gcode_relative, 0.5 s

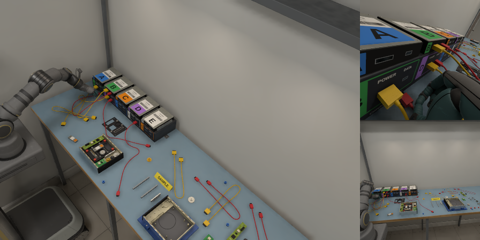R 614 150 10, 44 8 -89, 25 -97 4, 0, tips 14 33 90, 16 42 91, 5 37 57. Base. Camera -26 -1078 1203, 54 45 -72, 71 -70 10

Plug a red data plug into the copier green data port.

G91 G1 X1.9 Y0.0 Z-4.3 A0.1 B-0.7 C0.0 S0.0
M100 (thumb) 1.5 5.4 -2.2
M100 (index) 1.9 -5.0 -3.1
M100 (middle) 0.1 -0.1 -1.8
